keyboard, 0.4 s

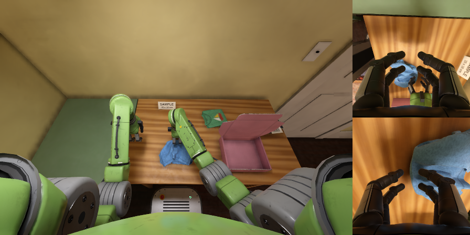R 5 792 353, 0 100 1, 0 1 -100, 30, tips 19 -23 147, 18 23 147, -18 24 147, -18 -23 146. L -205 645 306, 0 100 1, 0 -1 100, 25, tips 18 21 146, 18 -21 147, -18 -21 146, -18 21 147. Base. Head 0 57. Camera 850, 0 84 54, 100 0 0

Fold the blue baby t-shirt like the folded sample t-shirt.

R> d17 r53 s9 x1 L> d6 s5
